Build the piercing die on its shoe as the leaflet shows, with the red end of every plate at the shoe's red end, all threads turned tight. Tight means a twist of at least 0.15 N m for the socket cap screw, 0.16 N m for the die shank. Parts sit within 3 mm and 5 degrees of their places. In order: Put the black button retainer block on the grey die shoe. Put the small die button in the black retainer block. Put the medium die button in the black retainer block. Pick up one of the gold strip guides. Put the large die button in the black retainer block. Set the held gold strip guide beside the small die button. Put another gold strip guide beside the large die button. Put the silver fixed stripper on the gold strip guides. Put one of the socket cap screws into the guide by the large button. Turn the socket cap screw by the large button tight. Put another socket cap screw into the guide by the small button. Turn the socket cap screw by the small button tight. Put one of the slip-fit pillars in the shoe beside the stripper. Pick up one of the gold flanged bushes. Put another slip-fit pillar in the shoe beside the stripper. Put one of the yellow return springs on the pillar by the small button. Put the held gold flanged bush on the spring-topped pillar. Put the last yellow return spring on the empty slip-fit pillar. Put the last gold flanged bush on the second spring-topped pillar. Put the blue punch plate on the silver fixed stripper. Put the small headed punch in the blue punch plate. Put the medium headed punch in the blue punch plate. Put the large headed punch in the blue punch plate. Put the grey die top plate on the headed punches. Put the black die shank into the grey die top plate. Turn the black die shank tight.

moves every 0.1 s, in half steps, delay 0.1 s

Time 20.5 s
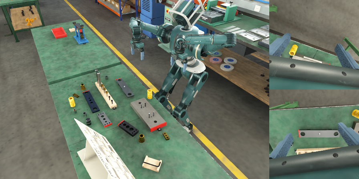C537 R500708627499600500559500419110e497666701 L574711582500600500560500420110e648652566

hold
R500494500 L500494500
R500480500e500482500 L500480500e500482500
R500464500e500464500 L500464500e500464500
R500456500e500456500 L500456500e500456500
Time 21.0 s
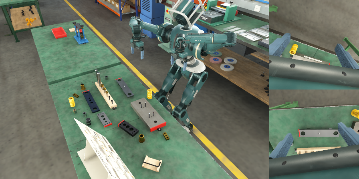C537 R500705627499600500559500419110e498664701 L574708582500600500560500420110e648650566

R500456500e500458500 L500456500e500458500
R500464500e500460500 L500464500e500460500
R500480500e498474500 L500480500e500472498
R500494500
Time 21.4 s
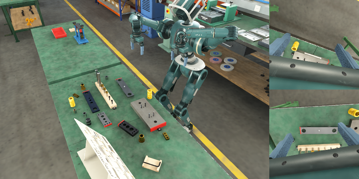C537 R500696627499600500559500419110e498655701 L574699582500600500560500420110e648641566

hold
hold
hold
hold
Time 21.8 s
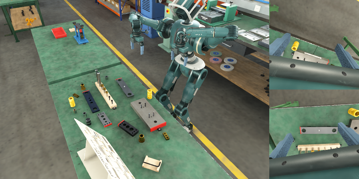C537 R500696627499600500559500419110e497654701 L574699582500600500560500420110e648639566

hold
L502498496500498500500
L507496491498496500500
L513496485498494502500
L518496478498492502500e525502506
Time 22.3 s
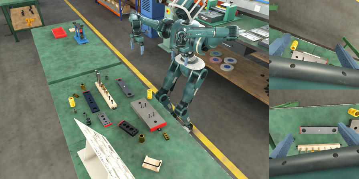C537 R500696627499600500559500419110e497654701 L575698581500600499562500421110e649640566

L521494472498490502500e529500509
L525492469496488502500e535506507
L531492465496486502500e539510506
L536494462498484502500e545514508
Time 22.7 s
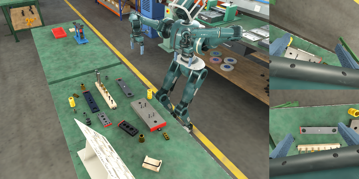C537 R500696627499600500559500419110e497654701 L580697574498600497568500427110e655641567

L538496462498482504500e547518509
L541498464500482504500e549524507
L543502466502484504500e551528507
L545506467503484506500e551536507
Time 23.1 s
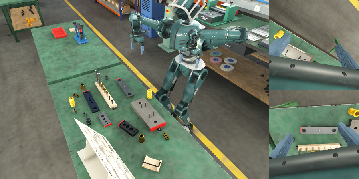C537 R500696627500600500559500419110e497654701 L589696566495600497577502436110e666645569

L543512472503484506500e549544505
L540516476507486505500e542548502
L534520481509488505500e534550499
L529526485509490505500e530554497
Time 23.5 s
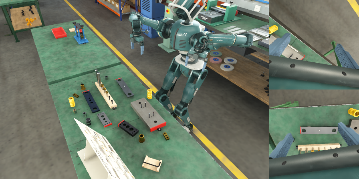C537 R500696627500600500559500419110e497654701 L598699560490599501584509446110e677655570

L521530492509494505500
L514530497508498503500e515558490
L504532502508500503500e505556487
L497532506508502503500e496558484
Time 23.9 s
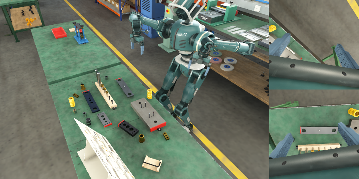C537 R500696627499600500559500419110e497654701 L602707559486599508585517450110e682671568

L489530509508506501500e488556479
L483528512506510501500e480550476
L477526514504512500500
L474520517502514498500e465542475
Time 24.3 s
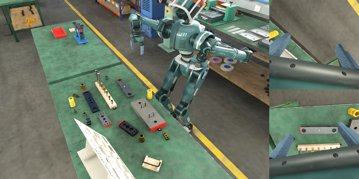C537 R500696627499600500559500419110e497654701 L599713561485598514581520445110e678683563

Re500496500 L472516519502516498500e463528475
L470514519500516498500e461522476
Re500504500 L470510517496518496500e455516476
L472506517493518495500e455504476
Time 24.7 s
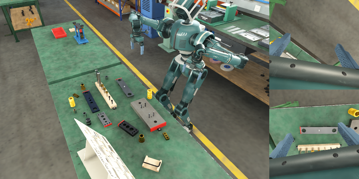C537 R501696627499600500559500419110e497654701 L593716565489598515575519437110e671687559

L473502515491516495500e460500480
L477500512491514495500e460496482
L479500510491512495500e464494485
L481498508489512495500e467494487
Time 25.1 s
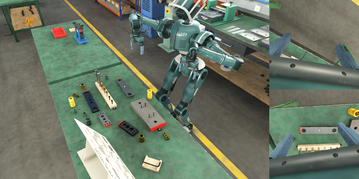C537 R500696627499600500559500419110e497654701 L587717568494599510567511427110e662688554

L485498508491510495500e471490489
L486496505492508497500e475488492
Re502498500 L490496503492508497500e481488494
L492498503494506497500e481492496
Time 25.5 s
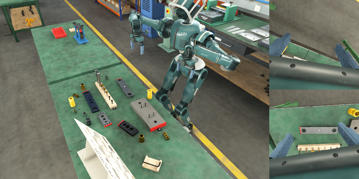C537 R500696627499600500559500419110e497653701 L584716570498600503562504422110e655686552

L494498503496504498500e486496497
L496498500e494492501
L498498500498502500500
hold
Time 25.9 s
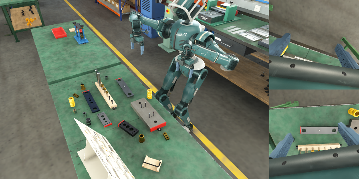C537 R500696627499600500559500419110e498653701 L583716570500600500560500420110e652684551

hold
hold
B501500502
B503499507
B506497516
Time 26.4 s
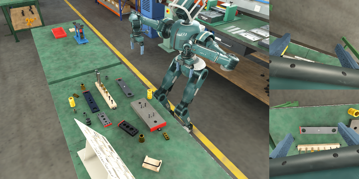C537 R501696627499600500560500420110e497653701 L583715570500600500560500420110e652684551

L500502500 B509495524
B513494532
B516493540
B518492547
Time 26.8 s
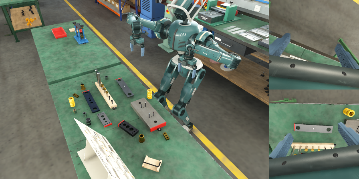C537 R500696617499600500566500425110e492653692 L587716567500600500566500425110e657684554

B521491553
B523490558
B525489564
B527488569
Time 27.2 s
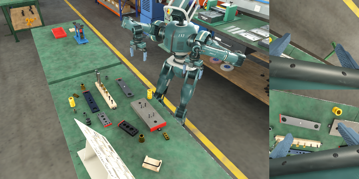C537 R503696593500600500580500439110e480653663 L599716561500600500580500440110e670684563

B529488573
B530488576
B531487578
B531487579
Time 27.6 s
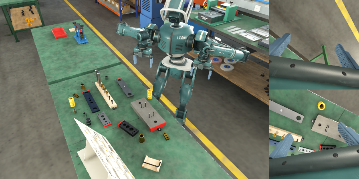C537 R511696570500600500590500457110e474653638 L611716558500600500590500457110e679684573

B532487581
B532487580
B532487580
B531487577
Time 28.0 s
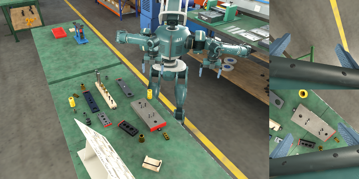C537 R527696544500600500598500481110e474653601 L626716557500600499598500481110e689684589

B530487575
B528488571
B526489567
B524490562
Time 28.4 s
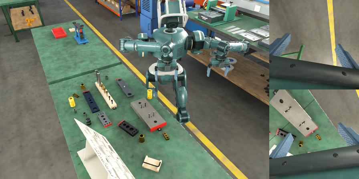C537 R546696525500600500600500503110e483653568 L640716560500600499600500504110e694684605

B522491556
B520491550
B517492543
B514494535
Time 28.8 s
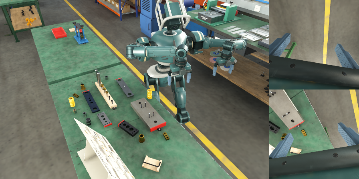C537 R564696513500600500598500520110e494653544 L650716564500600499598500520110e696684618

B511495528
B507496521
B504498512
hold
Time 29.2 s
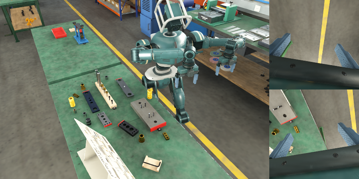C537 R573696509500600499596500528110e502653532 L655716567500600500596500528110e696684626

hold
hold
hold
hold
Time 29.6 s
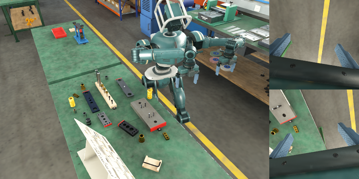C537 R573696509500600499596500528110e502653532 L655716567500600500596500528110e696684626

R488510497500510500468
R471520495500524500500
R449534489500542500500
R428548487500558500500
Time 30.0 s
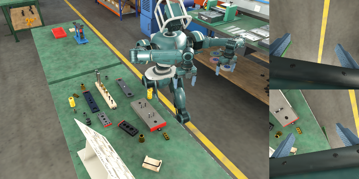C537 R568699508500600499599500516097e499654532 L655716567500600500596500528110e696684626

R412562483500572500500
R402568480500580500500
R400568480500582500500e416526524
R400570482500584500500e420528528
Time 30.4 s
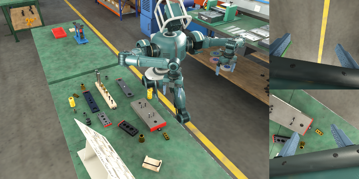C537 R548713504500600499592500461078e482660534 L655716567500600500596500528110e696684626

R400570482500584500500e423532532
R400570480502584500500e431534533
R400570480500584500500
R402568480500582500500
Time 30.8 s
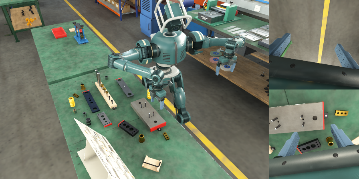C537 R526729500500600500549500413078e465667541 L655716567500600500596500528110e696684626

R400570480500584502500
R398570480500584502500
R400570480500584500500
R400570480500582500500e469522531
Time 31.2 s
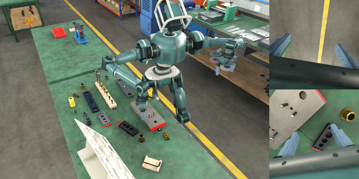C537 R503745496500600500486500401078e454676549 L655716567500600500596500528110e696684626

R410562483500574500500
R422552486500566500500
R445538489500546502500
R465524491500528502500
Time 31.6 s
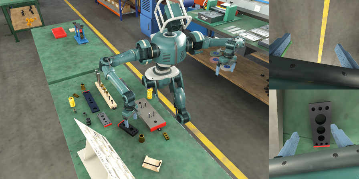C537 R484758493500600500437500422078e448681554 L655716567500600500596500528110e696684626

R483512496498514500500
hold
hold
hold
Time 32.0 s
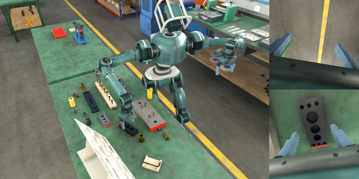C537 R481760492500600500430500428078e447682555 L655716567500600500596500528110e696684626

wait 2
R498518500
R496536498502500500500
R498544498
R500540500
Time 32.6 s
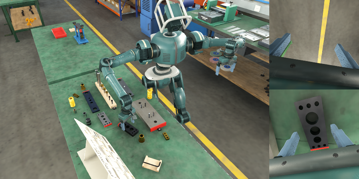C537 R481765492500600501430500428078e449683553 L655716567500600500596500528110e696684626

R500524500
hold
hold
R500498500500500500460
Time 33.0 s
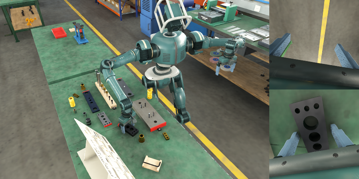C537 R481769492500600501430500428078e449684552 L655716567500600500596500528110e696684626

R500500500500500500460
R500500500500500500460
R500500500500500500460
R500500502500500500460
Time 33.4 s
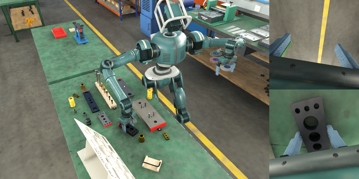C537 R481769492500600500430500428056e449684552 L655716567500600500596500528110e696684626

R500500502500500500490
R500500500500500500490
R500496500500500500490
R500492500
R500484500
R500472500
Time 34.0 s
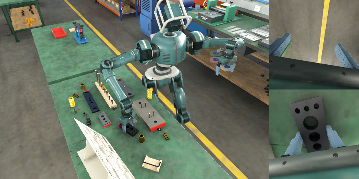C537 R480769492500600500430500428056e449684553 L655716567500600500596500528110e696684626

R502460498
R502450498
R502452500
R502462500
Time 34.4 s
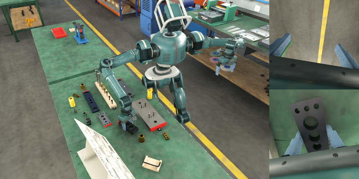C537 R480762492500600501430500428056e448682555 L655716567500600500596500528110e696684626

R500478500
hold
hold
hold
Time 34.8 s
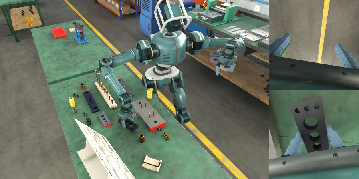C537 R480759491500600501430500428056e447682555 L654716567500600500596500528110e696684626

R502472502500498500500e498486504
R507448505500492500500
R519430514500474500500
R531428527500452500500
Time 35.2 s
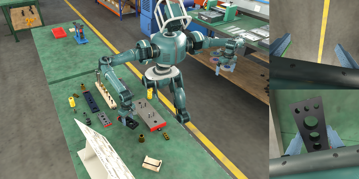C537 R481752492500600501434501424056e447680556 L654716567500600500596500528110e696684626

R544438536498430500500
R555456545500412500500
R561472550500406500500
R561482548500406500500e502492498
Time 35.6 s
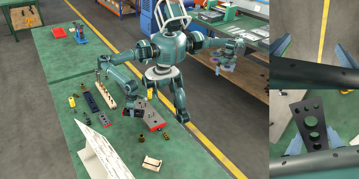C537 R492741501500600500486500401056e445679559 L655716567500600500596500528110e696684626

R559490550500406500500e504490496
R559494548500406498500e507494491
R559496548502406500500e509496487
R559494548500406500500e518490480
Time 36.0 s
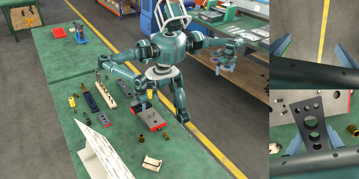C537 R505740511500600500556500417056e446678558 L655716567500600500596500528110e696684626

R561494550500404500500e516486480
R559494548500406500500e522488476
R557496549502408500500e524488474
R557498549502408500500e527484471
